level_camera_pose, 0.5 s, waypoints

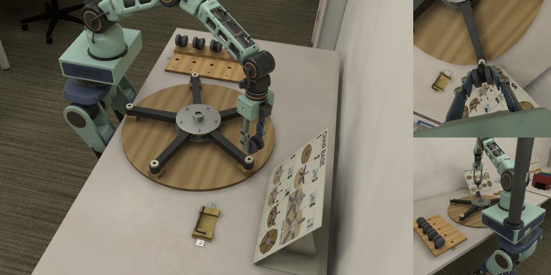R 158 967 976, 2 100 -3, 77 0 64, 47. Base. Camera 1116, 1 70 71, 100 -1 0
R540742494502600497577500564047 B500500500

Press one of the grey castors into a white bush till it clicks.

R540746494502600497577500564030
